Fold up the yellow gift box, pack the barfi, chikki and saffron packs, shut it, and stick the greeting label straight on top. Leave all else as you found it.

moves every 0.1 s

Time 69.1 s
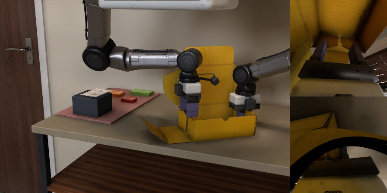C516 R585609539500600500598500522009e626525479 L534594527501600500520500402065e456546554

L486485491499488500460
L482481488499479496460
L478486489499473494460
L474495489498469493460
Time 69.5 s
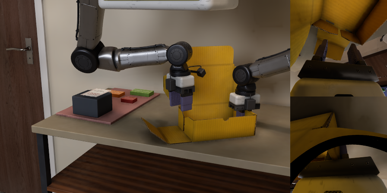C516 R585609539500600500597500522009e626525479 L525588523506600500549497413053e447547549

L474499490498469492460
L474501490499469491466
L473501490499470492500
L472503490497470492500e457489476
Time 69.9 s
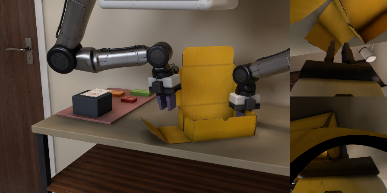C516 R585609539500600501597500522009e626525479 L514588520517598502581487443017e429546539

L470506491496469491500e456484477
L467509492495469491500
L466511492494470491500
L465513493494471491500
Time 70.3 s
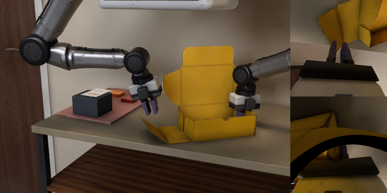C516 R585609539500600501597500522009e626525479 L501591518528596505595473484015e410538529

L464514493494471491500
L468512493494474492500
L473510494495479493500
L484506497497488496500
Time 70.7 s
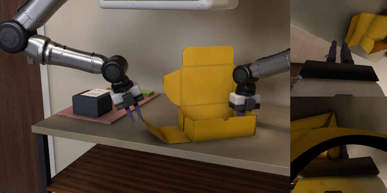C516 R585609539500600501597500522009e626525479 L489596516536593508591463519015e396527520

L494503498
L500501499500499500500
hold
hold
